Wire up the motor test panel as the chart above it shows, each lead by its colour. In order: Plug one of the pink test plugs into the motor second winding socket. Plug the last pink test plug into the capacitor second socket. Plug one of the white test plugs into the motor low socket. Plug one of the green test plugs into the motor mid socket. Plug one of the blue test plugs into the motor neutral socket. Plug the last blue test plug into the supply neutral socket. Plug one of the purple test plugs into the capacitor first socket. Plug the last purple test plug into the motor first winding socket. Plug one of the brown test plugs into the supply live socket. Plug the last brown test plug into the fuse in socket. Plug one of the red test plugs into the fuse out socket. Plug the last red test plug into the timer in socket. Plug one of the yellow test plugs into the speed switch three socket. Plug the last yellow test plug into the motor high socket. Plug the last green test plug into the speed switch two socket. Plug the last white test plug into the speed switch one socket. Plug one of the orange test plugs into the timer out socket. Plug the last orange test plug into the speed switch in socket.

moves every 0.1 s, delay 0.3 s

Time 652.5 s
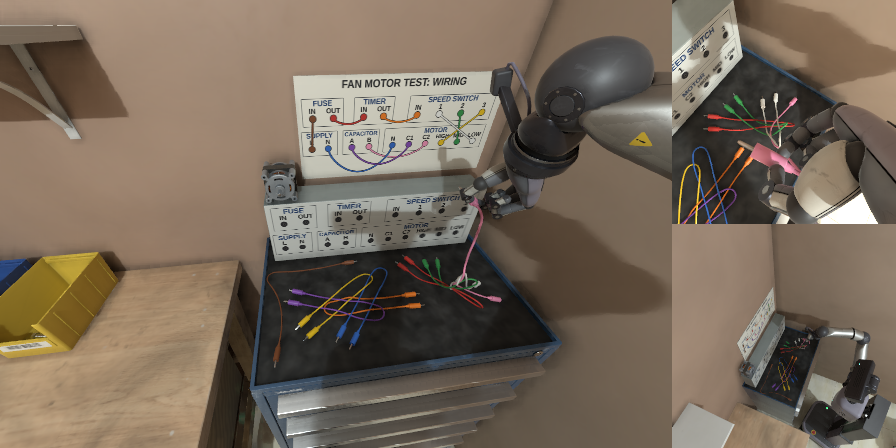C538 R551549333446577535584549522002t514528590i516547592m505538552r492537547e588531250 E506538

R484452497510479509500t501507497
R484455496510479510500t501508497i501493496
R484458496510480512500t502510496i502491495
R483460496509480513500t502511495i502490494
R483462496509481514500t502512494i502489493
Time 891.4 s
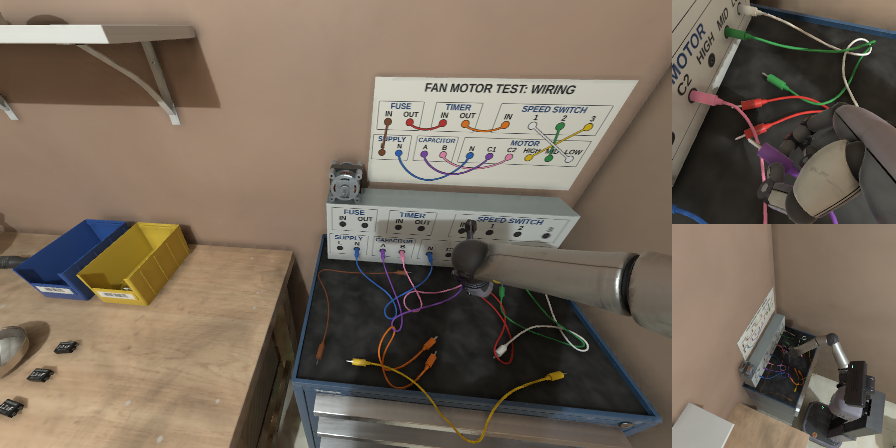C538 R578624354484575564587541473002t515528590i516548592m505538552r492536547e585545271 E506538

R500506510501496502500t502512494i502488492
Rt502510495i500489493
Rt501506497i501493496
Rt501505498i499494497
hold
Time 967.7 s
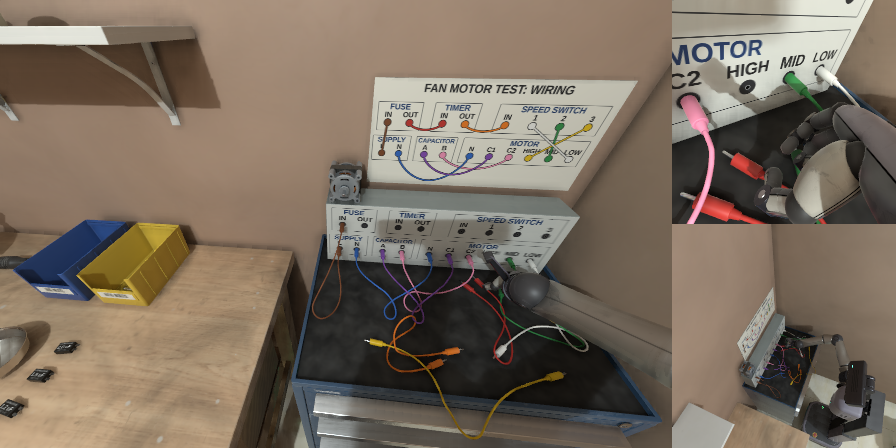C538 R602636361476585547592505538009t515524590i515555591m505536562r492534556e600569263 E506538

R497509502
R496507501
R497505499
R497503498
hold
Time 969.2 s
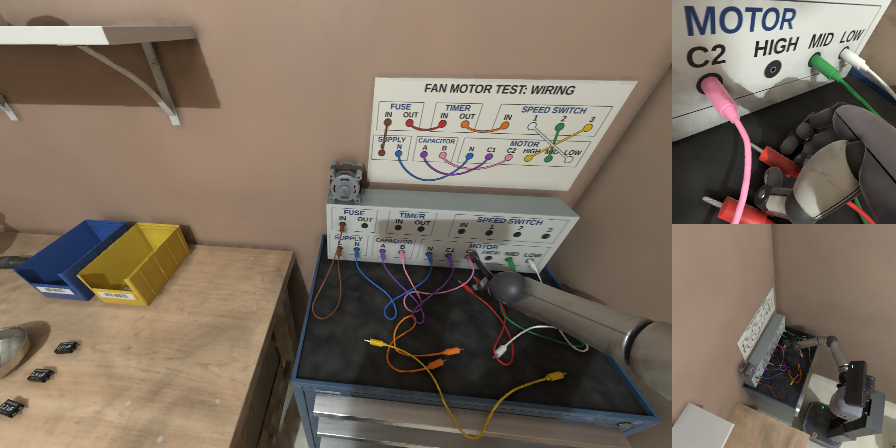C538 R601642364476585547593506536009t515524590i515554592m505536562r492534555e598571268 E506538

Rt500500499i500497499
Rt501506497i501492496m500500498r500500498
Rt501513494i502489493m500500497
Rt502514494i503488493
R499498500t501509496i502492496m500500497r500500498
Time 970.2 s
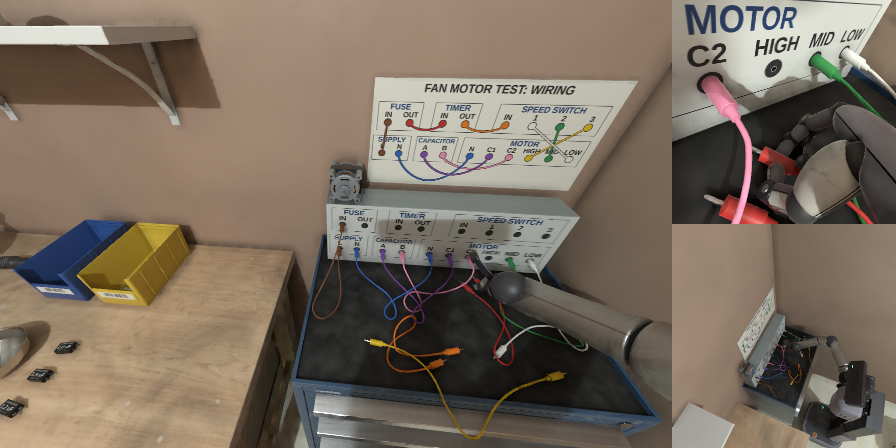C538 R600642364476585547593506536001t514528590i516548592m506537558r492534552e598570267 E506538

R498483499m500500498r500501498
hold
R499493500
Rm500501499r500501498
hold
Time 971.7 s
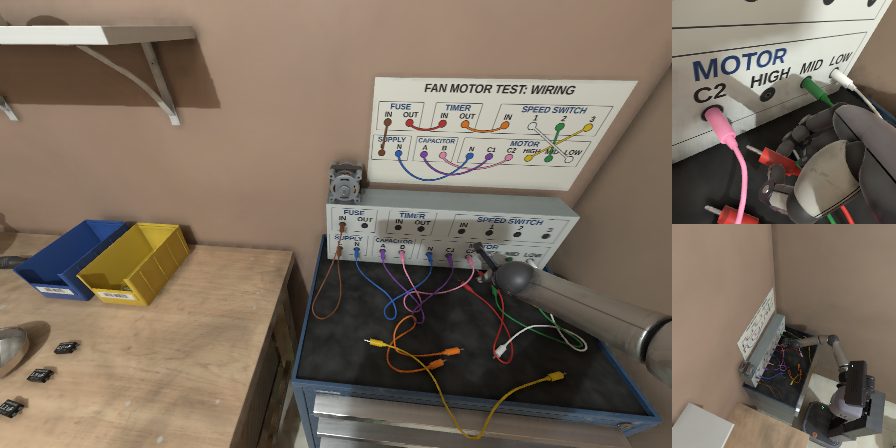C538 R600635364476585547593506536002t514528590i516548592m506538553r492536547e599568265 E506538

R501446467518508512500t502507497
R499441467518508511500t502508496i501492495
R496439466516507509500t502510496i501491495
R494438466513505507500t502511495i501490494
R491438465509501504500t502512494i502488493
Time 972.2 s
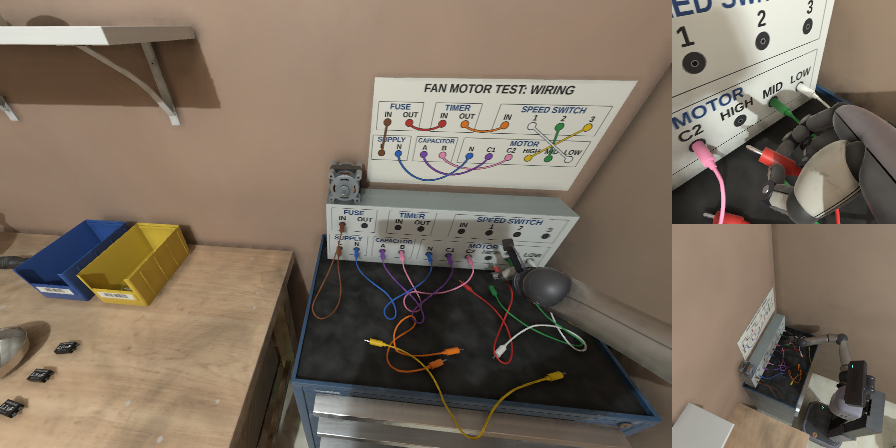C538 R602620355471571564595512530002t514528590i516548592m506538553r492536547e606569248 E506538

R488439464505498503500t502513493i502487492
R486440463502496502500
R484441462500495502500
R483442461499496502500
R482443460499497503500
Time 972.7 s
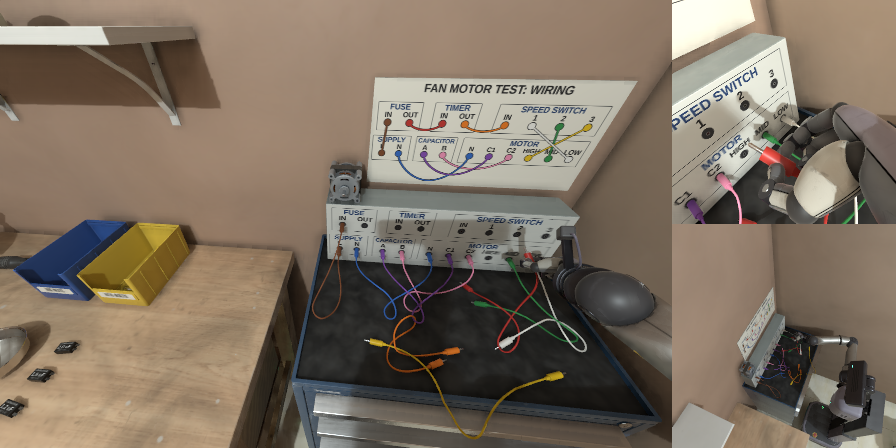C538 R600594341469555577595517527001t514529590i515547591m506538553r492536547e609577229 E506538

R481445461499498505500
R482449463499499506500
R484456468499500506500
R486466475499501505500
R490478484
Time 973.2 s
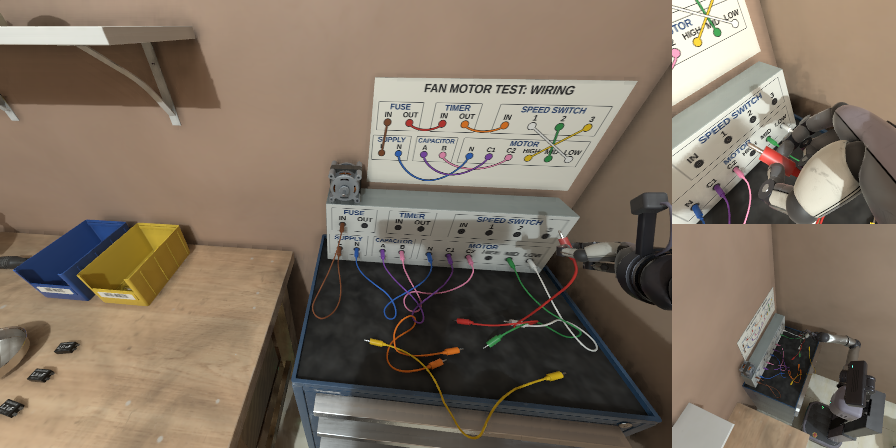C538 R592568323463553576593522531001t514529590i516547591m506538553r492536547e609581224 E506538

Rt502511495i502489494
Rt501507497i500493496
Rt501506497i501494497
hold
hold
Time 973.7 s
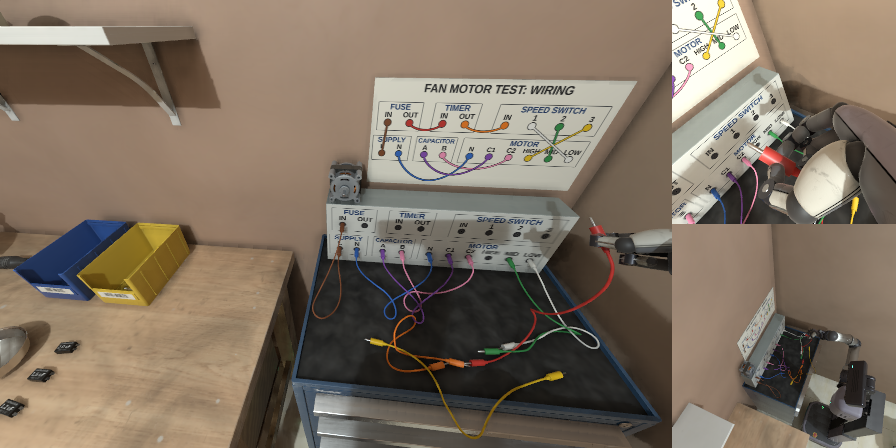C538 R588557315461551576592527530001t514529590i515547591m506538553r492536547e609578224 E506538

hold
hold
R499500501
hold
hold
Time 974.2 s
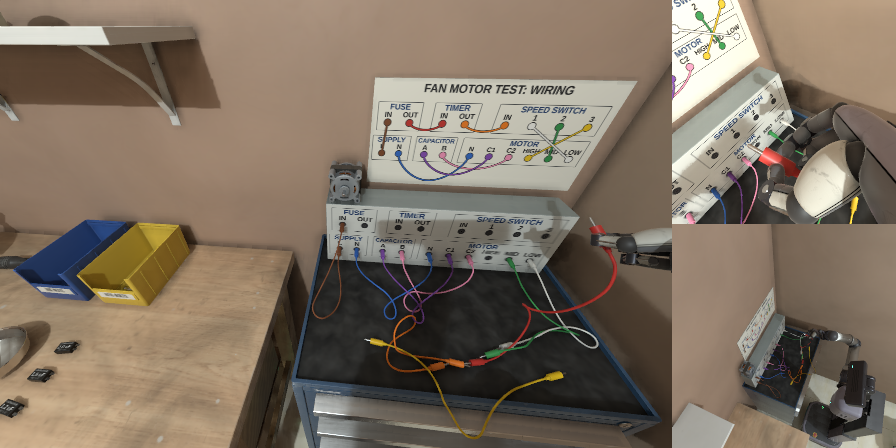C538 R588557315460551576592527530002t514528590i515547592m506538553r492536547e609578224 E506538

hold
hold
hold
R498498501500499500500
R494488502500495500500
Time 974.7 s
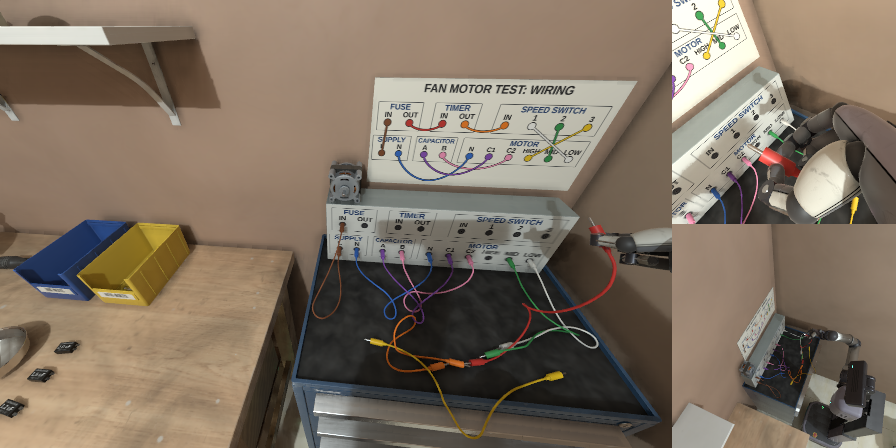C538 R588557315460552576592527530002t514528590i515547592m506538553r492536547e609578224 E506538

R490475502500489500500
R484460503500483500500
R480450505501479501500
R476442506503478505500
R475439507505479508500t501508497i502492496
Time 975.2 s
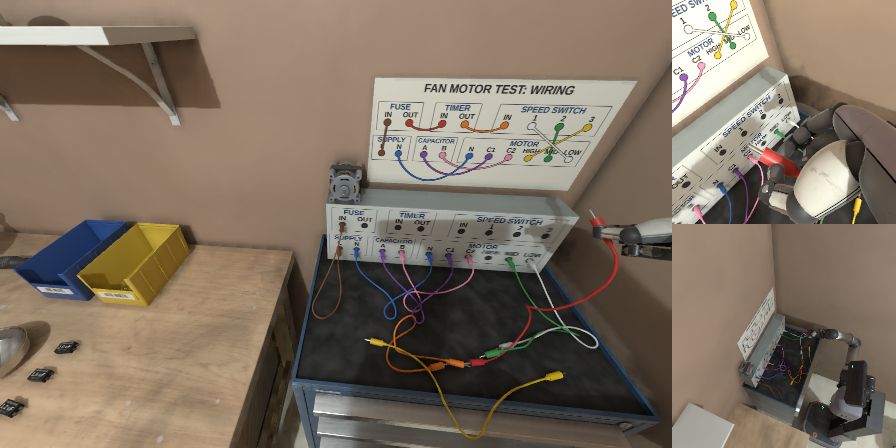C538 R586550316453552571588527539002t514528590i515547592m506538553r492536547e609574226 E506538

R478442506507481512500t501510496i502491495
R482448505509482514500t501511495i502490494e495481513
R487456504509483515500t501512494i501489493
R490461504509483516500t502513493i501487492
R493467504508484515500
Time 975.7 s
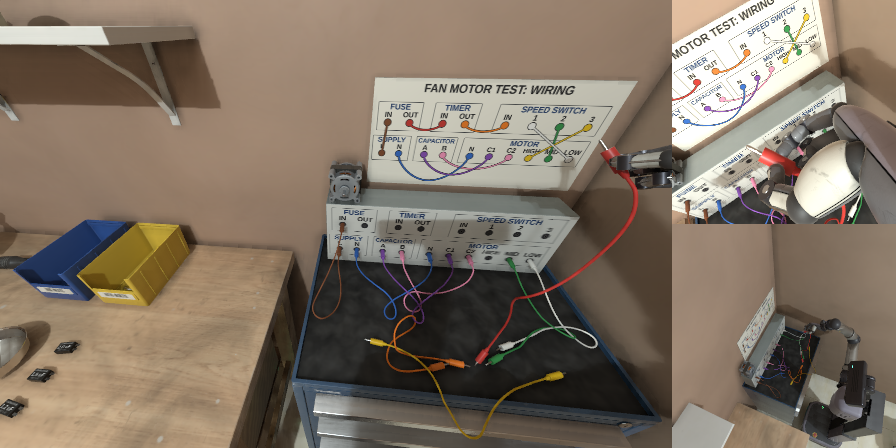C538 R577529318431542558572532562002t514528590i517547592m506538553r492536547e608562231 E506538

R495472504507486514500
R500482509
R504491514t502510495i500491495
R508497519t502506497i499494497
R509499521
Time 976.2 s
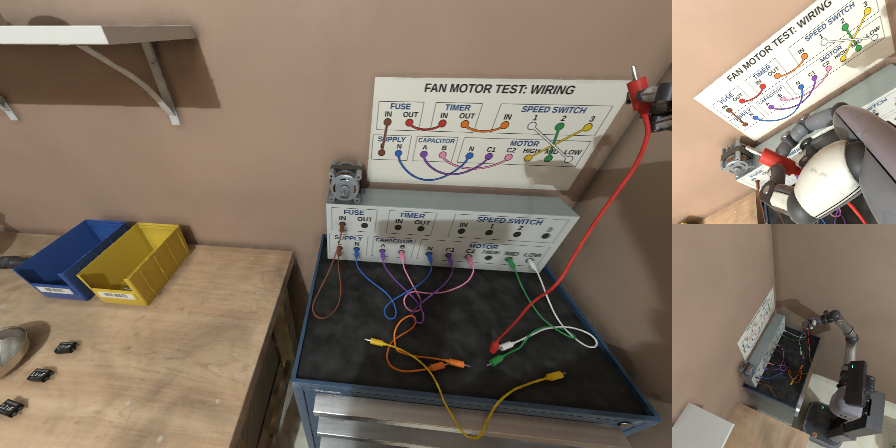C538 R573513319412519543547536581001t513528590i517547592m506538553r492536547e606557236 E506538

R510500522
R510500521
R510500521
R510499521
R510499521
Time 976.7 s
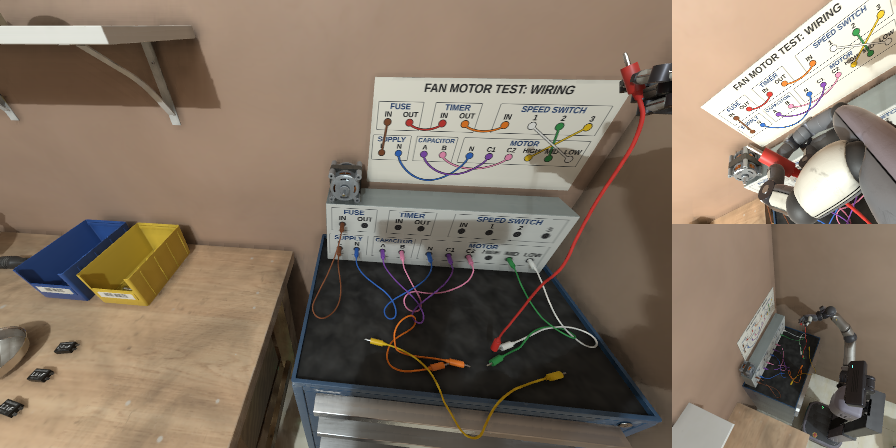C538 R577512328411518542546536581002t514528590i515547592m506538553r492536547e604554240 E506538

R510499521
R510499521
R510499521
R510500521
R509502519
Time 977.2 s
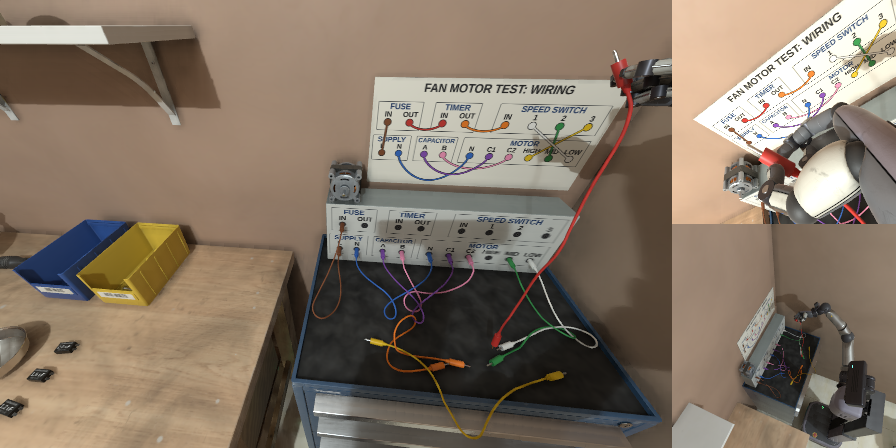C538 R582512336411517542545536581002t514528590i515547592m506538553r492536547e602550246 E506538

R505511514
R499523507
R490534503
R480540501
R469541502
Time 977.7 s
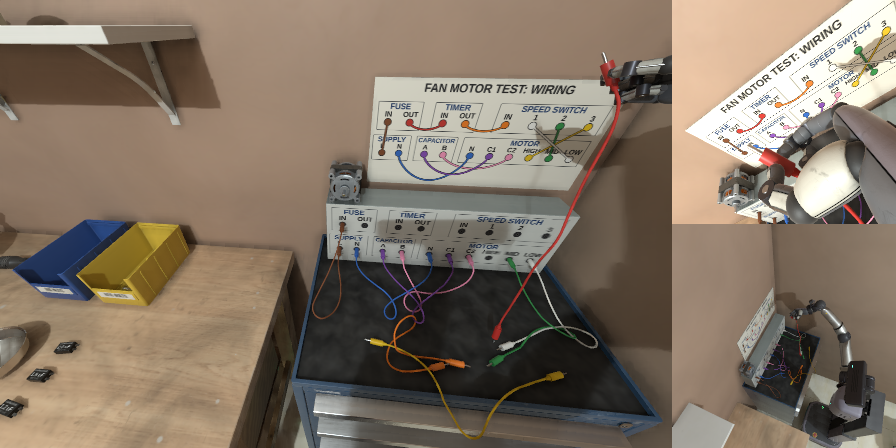C538 R586514343411518542545537581002t514528590i515547592m506538553r492536547e599548251 E506538

R460540502
R453540502
R452540501
R464528500
R480516500500499500500
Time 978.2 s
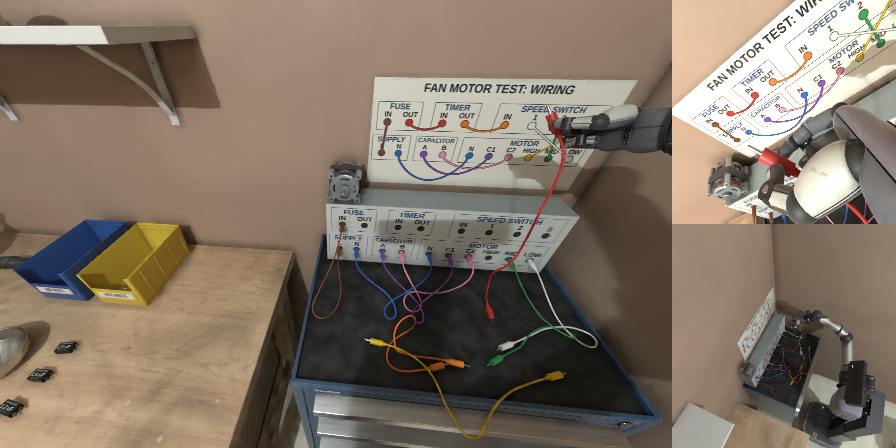C538 R574532345411518543546536581002t514528590i515547592m506538553r492536547e605559244 E506538

hold
hold
hold
hold
hold
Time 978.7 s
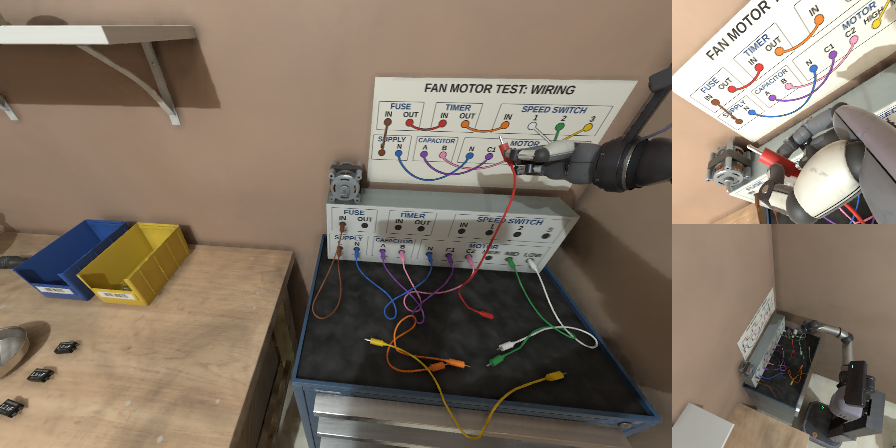C538 R565540345411517542545536581002t514528590i515547592m506538553r492536547e606561243 E506538

hold
R498498499
hold
hold
hold
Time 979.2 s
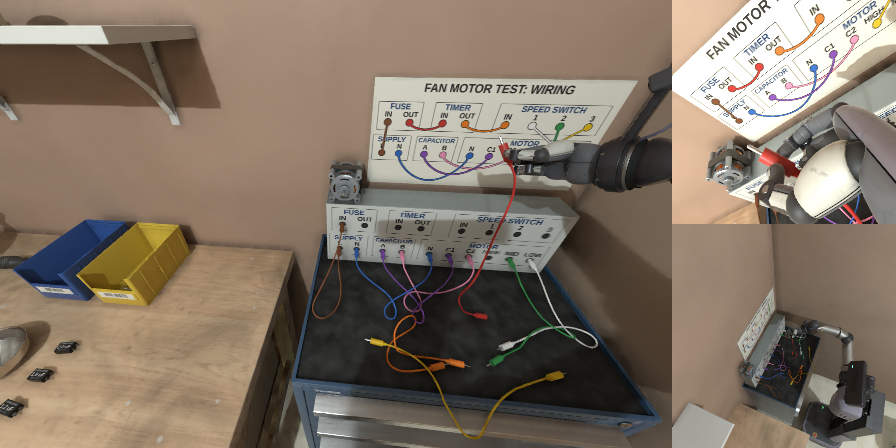C538 R565539345411517542545536581002t514528590i515547592m506538553r492536547e606561243 E506538

hold
R490507495496504495500
R480515491492508489500
R472522487488511485500
R468524486487513484500
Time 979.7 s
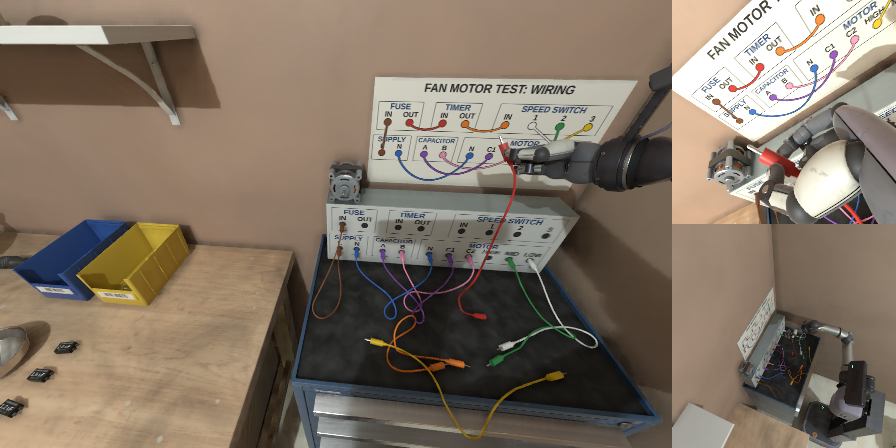C538 R565539345411518542545536581002t514528590i515547592m506538553r492536547e606561243 E506538

R466528486486514485500
R464531487485515486500
R460537487484515488500t500506497
R456541488484515490500
R453547491486516492500
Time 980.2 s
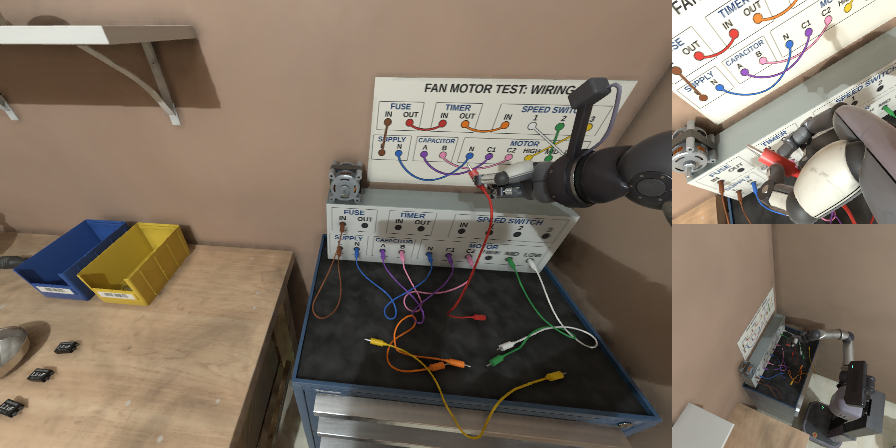C538 R554550340425542550565538566002t514528590i515547592m506538553r492536547e605557243 E506538

R453551495488516494500
R454555502489517496500
R456556510489518498500e462481548
R459556520490519500500
R463555529491520500500
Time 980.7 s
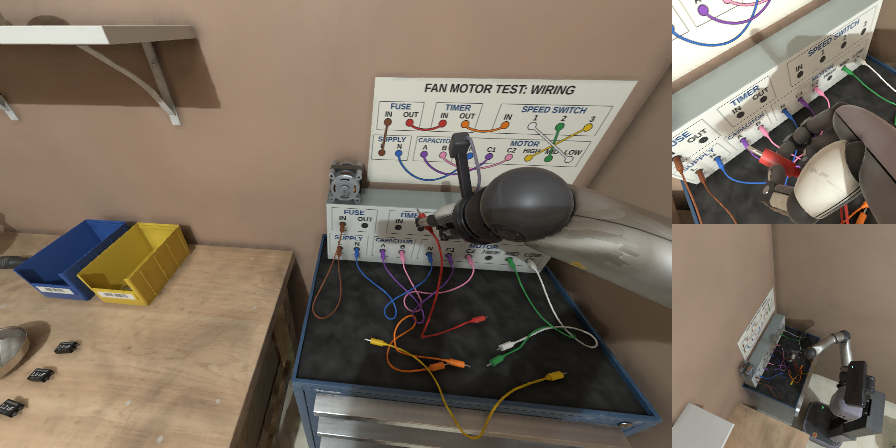C538 R535572337445562555583540538002t514528590i515547592m506538553r492536547e595544256 E506538

R469552538491519501500
R474549544491517502500t501508497i502493496
R481545548491515503500t501509496i502492495
R486540548492512504500t501511495i502490494
R491532543493509503500t502512494i501489493
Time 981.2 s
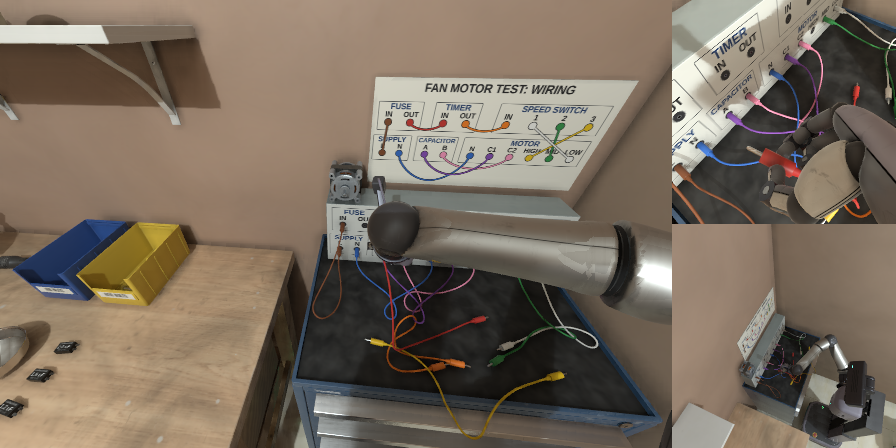C538 R522593348459570559589544511002t513528590i515547592m506538553r492536547e580541274 E506538

R495524535495506503500t502513493i501488492
R498514523497504502500
Rt503514493
hold
Rt502510496i500491495
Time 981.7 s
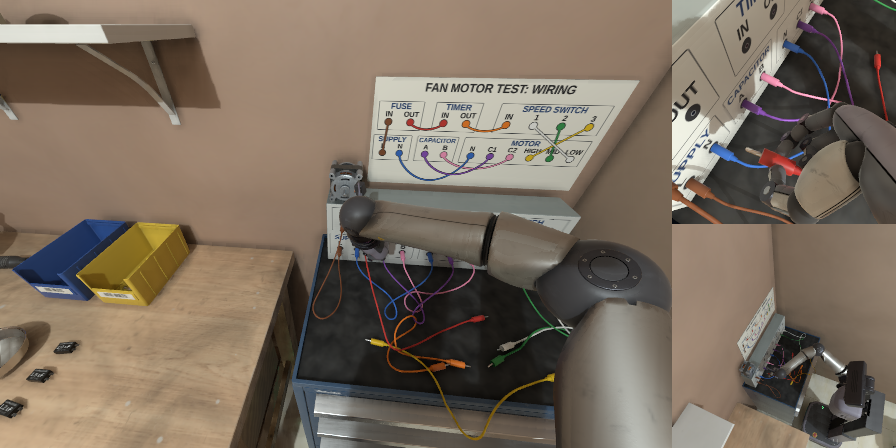C538 R517608366464575556587548491002t513528590i517547592m506538553r492536547e562551290 E506538

Rt502506497i500494497
R499499499
hold
R499499502501501500500
R500501510502504500500
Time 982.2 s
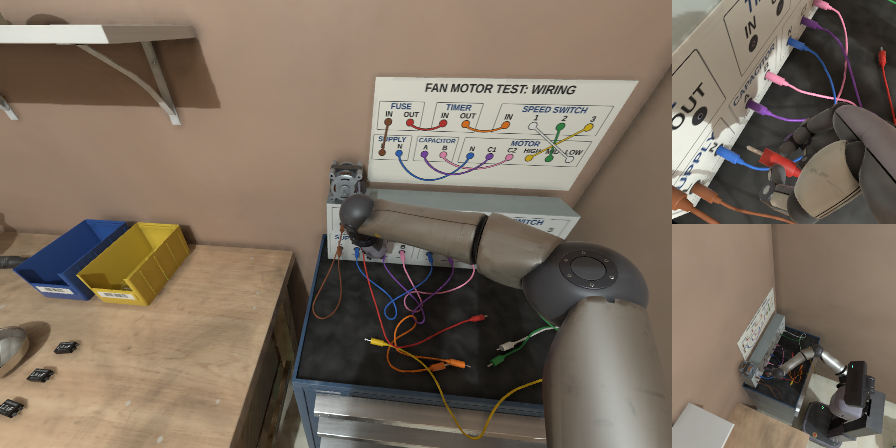C538 R518609368464575556587548491002t514528590i516547592m506538553r492536547e561551291 E506538

R502502519502506499500
R502504524503508499500
R502503524503508499500
R501502520t501507497
R501500514t501506497
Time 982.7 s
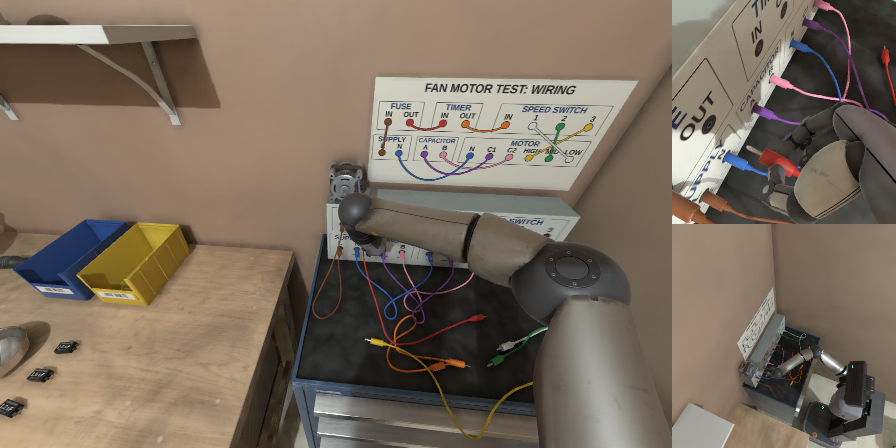C538 R518610373468574559587548487002t514528590i516547592m506538553r492536547e557553293 E506538

R500499509
R500499506
hold
R499498502
hold
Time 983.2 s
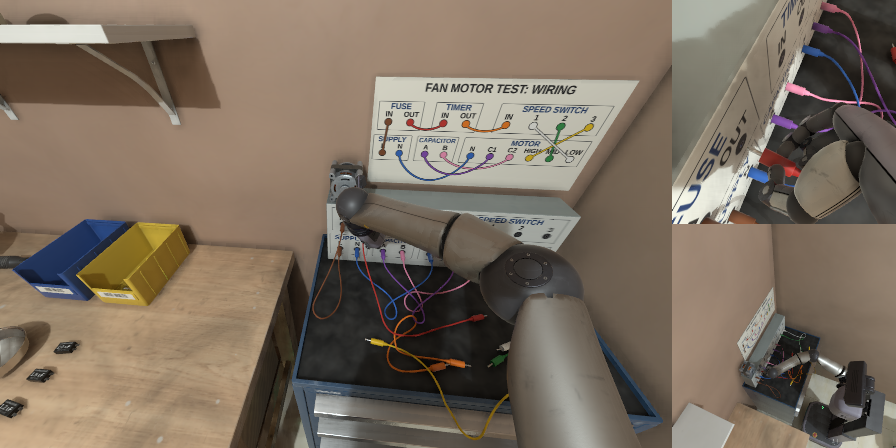C538 R519610379471573562586548483002t514528590i516547592m506538553r492536547e553556295 E506538

R499497500
R499497500
R499496500
R499496500
R499496500
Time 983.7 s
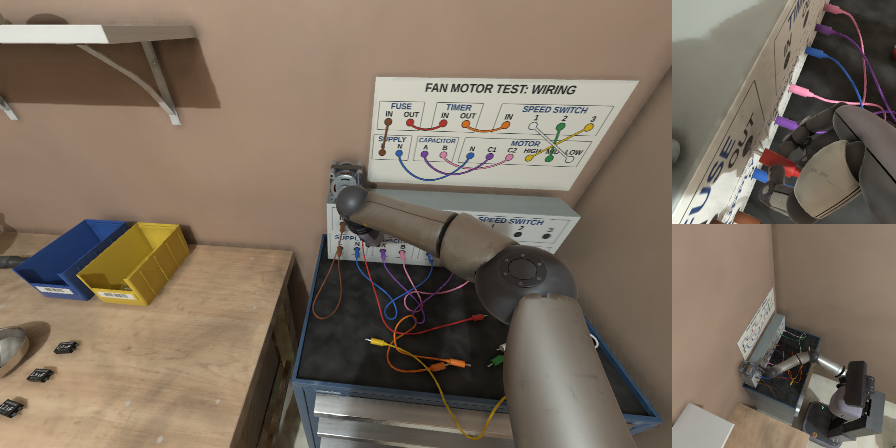C538 R519610380471573562586548483002t514528590i516547592m506538553r492536547e552557295 E506538

R499496500
hold
R499498501t501507497
Rt501506498
R498500501t501507497i501492495
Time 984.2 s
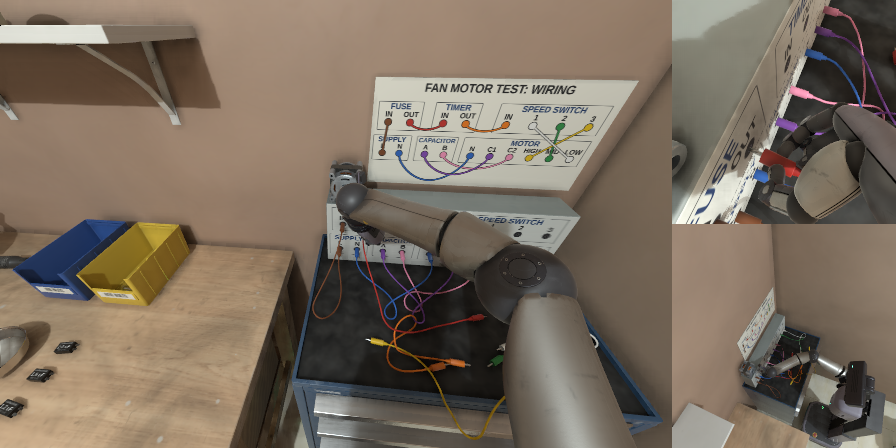C538 R519609381471573562586548483002t514528590i516548592m506538553r492536547e551556295 E506538

Rt501509496i501491494
Rt501510496i502490494
Rt502511495i503489493
Rt502512494i503487492
Rt502513493
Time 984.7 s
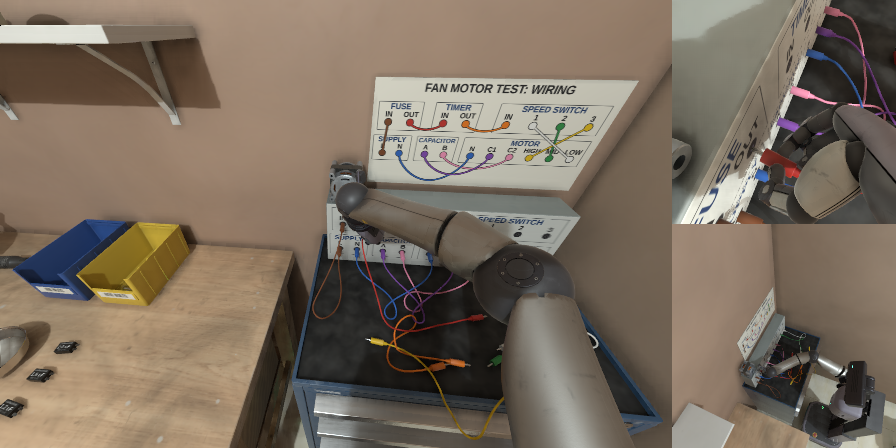C538 R519609381471573562586548483002t514528590i515548592m506538553r492536547e551557296 E506538

R501499500
R502499499
hold
R501499500
Rt502510495i502489493
R500499501501501499500t502507497i502492495
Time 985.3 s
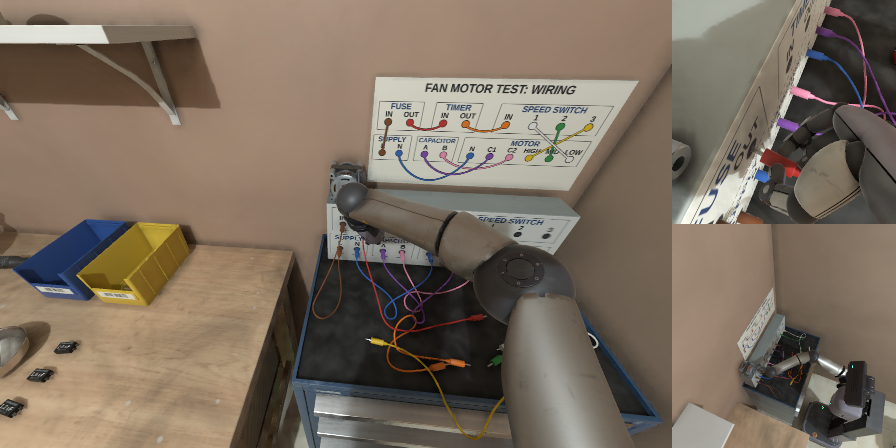C538 R520609381471573562586548484001t514529590i515548592m506538553r492536547e552556295 E506538

R500499502503502496500t502510496i501490495
R499498503504502492500t502511495i500489493
R499498504504502488500t503513494i502487493
R499498504505503485500t503514493i503486491
R499498504506503483500
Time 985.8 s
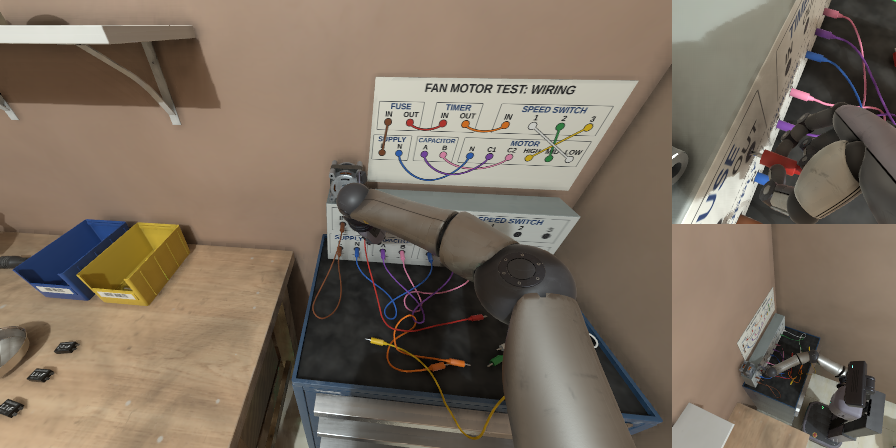C538 R520609381474572564587547483002t513528590i515548592m506538553r492536547e550556296 E506538

R498498504506503482500
R498498503505502482500
R499497503504501482500
R499498503502501482500
R499498504499500483500
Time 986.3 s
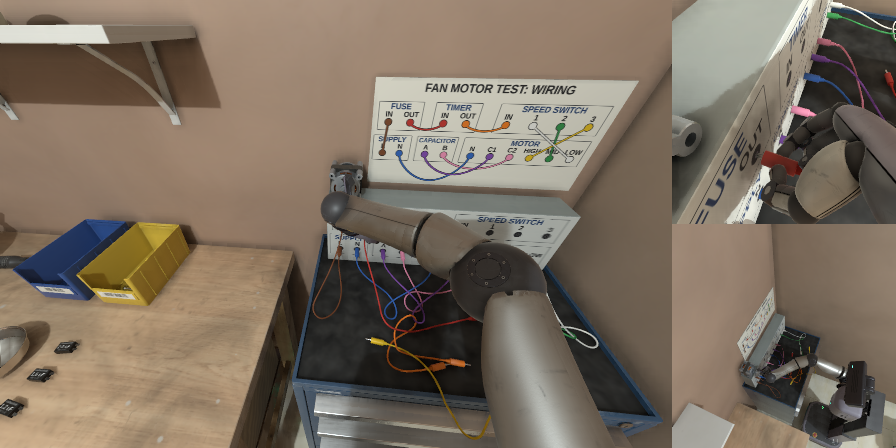C538 R520609382492572569595528482001t512529590i515548592m506538553r492536547e542557297 E506538

R499498503498500488500
R499498503499500493500
hold
hold
hold
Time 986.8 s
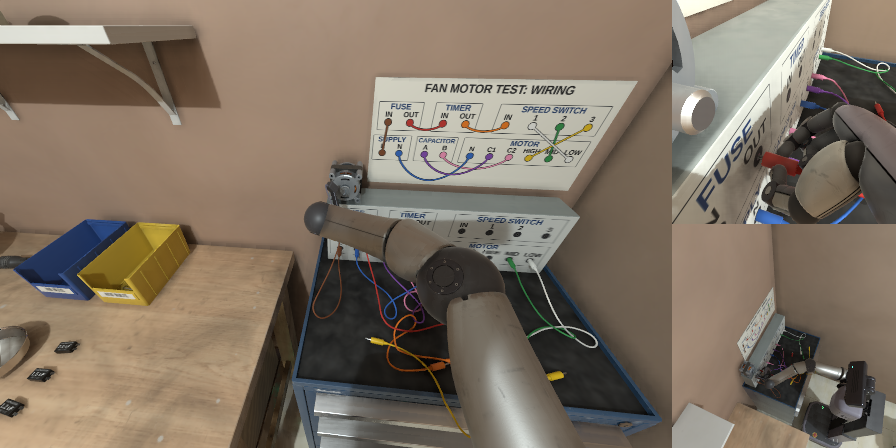C538 R521608383507572569598507482001t512529590i515548592m506538553r492536547e535559298 E506538

R500499504501500505500t505516491i504483489
R500499506501500510500t505518490i504482488
R500498507502500516500i504482487
R500498507502499519500
R501499508502500520500t505518489
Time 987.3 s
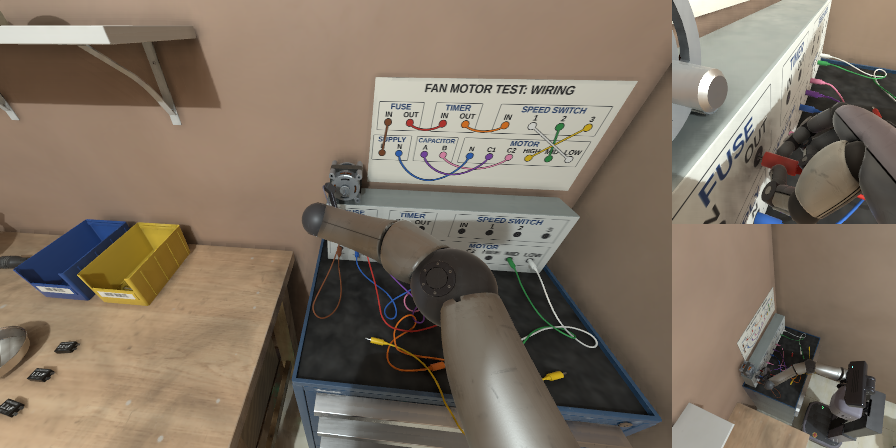C538 R521608383508572569598507482001t512529590i515548592m506538553r492536547e535559298 E506538

R501499508502500521500
R501499508502500521500
R500500507502499519500
R500499505501499507500
R499499505500500493500
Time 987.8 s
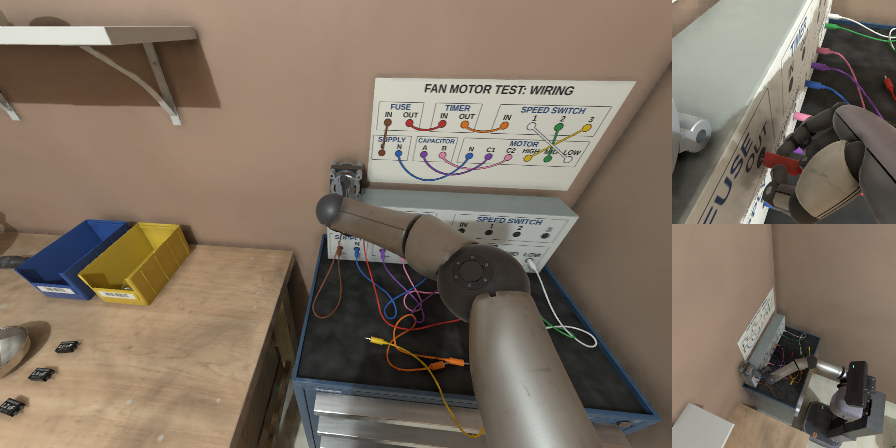C538 R520608385491570571594531482001t512530590i515548593m506538553r492536547e542558298 E506538

R498499506499500482500
R498499506498500478500
R499499507498500477500
R499499507498500478500
R499499507499500484500
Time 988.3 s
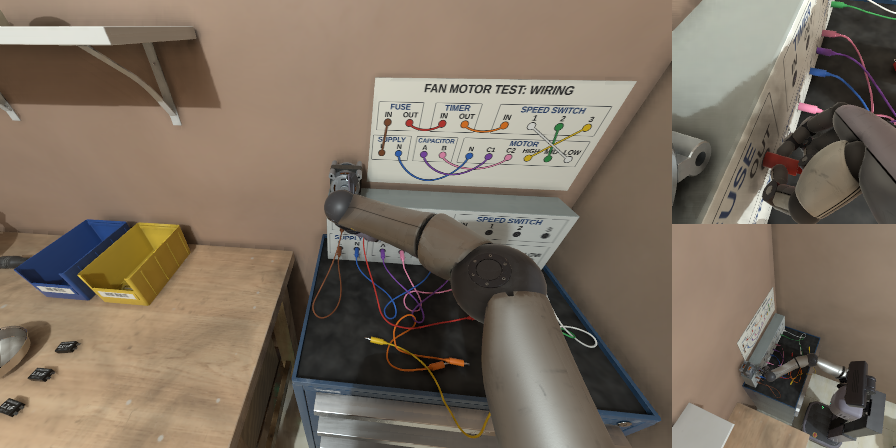C538 R520608385489569571593533482001t512530590i515549593m506538553r492536547e541558298 E506538

R500499507500500491500
R500499506
hold
hold
hold
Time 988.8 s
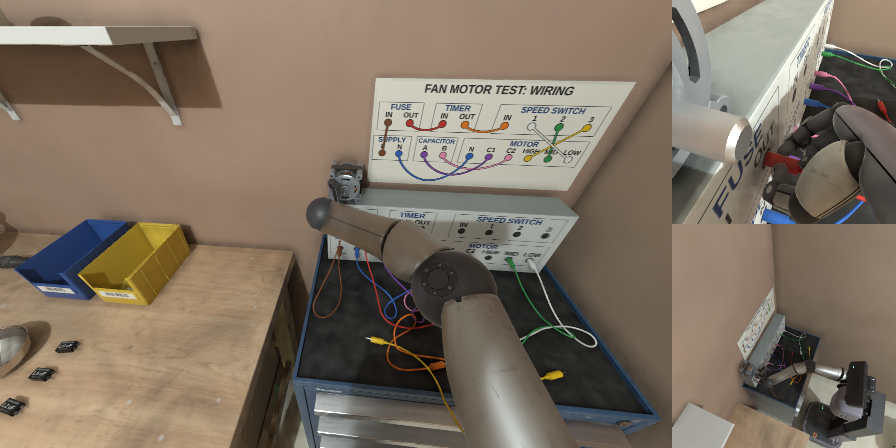C538 R521608386505572569598510482001t512530589i515549593m506538553r492536547e534561299 E506538

R500499501t505515492i504482488r500500501
R499499496t504508496i502491493m500499504r500499504
R499498493t503498500i500501497m500501506r500498506
R499496492t502495501i499505498m500499508r500499505
R498490491t501494501i499506499m500500506r500499506
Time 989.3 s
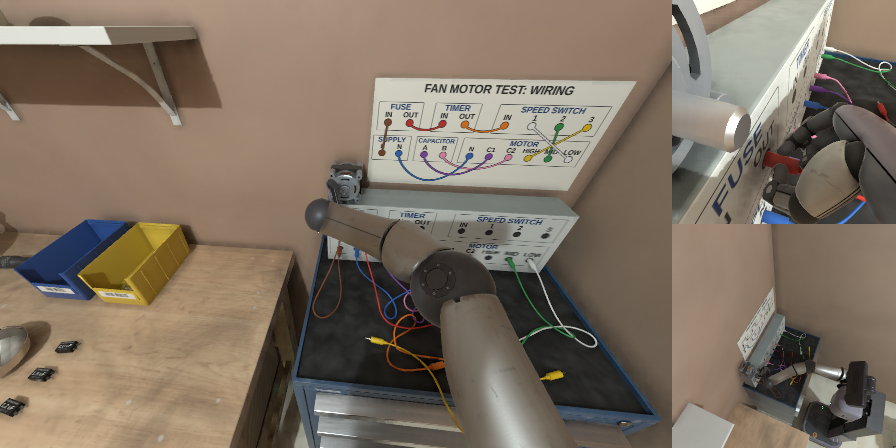C538 R521608385506571570598510482001t512530590i515549593m506537554r492536548e534560298 E506538

R499486490m500499503r500500506
R502481483499501499500i500502500m500500502
R508479475498502499500t501500500r500500501
R520480466496505498500i500499500r500500499
R533484460495508498500t500501500
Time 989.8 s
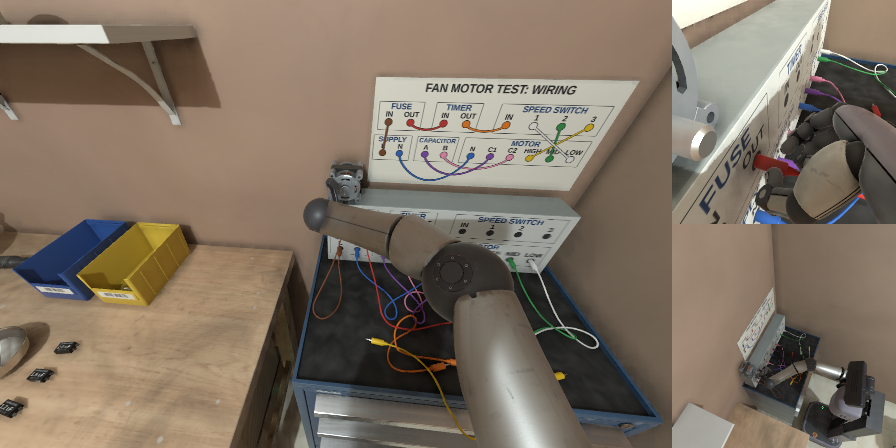C538 R520605381506571570598509482009t514524591i514555591m506537562r492534556e536557296 E506538

R543495457493512498500
R548505456492516499500
R547517457492520500500
R544525458493523501500
R540532459495524502500
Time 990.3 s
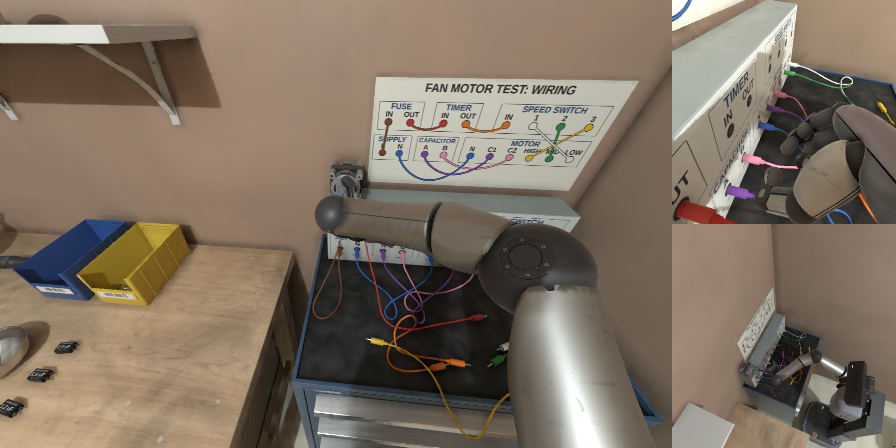C538 R532599367514575564596506472008t515525591i515554591m506537563r492534556e547546292 E506538

R536535460496524502500
R533536461496524503500
R531535464497524503500
R529532468497525502500
R527529472498525502500e513513501
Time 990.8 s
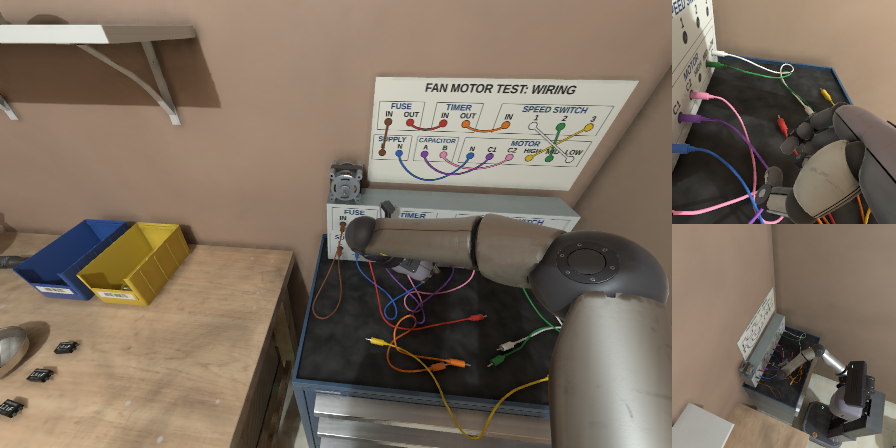C538 R550611349531580551582505443008t515525591i515554591m506537563r492534556e559546289 E506538

R524525477498525501500e507509501
R522520482498524500500e504509502
R519515489498524499500
R517510495498524498500e495513507
R517509500498524498500e490512508
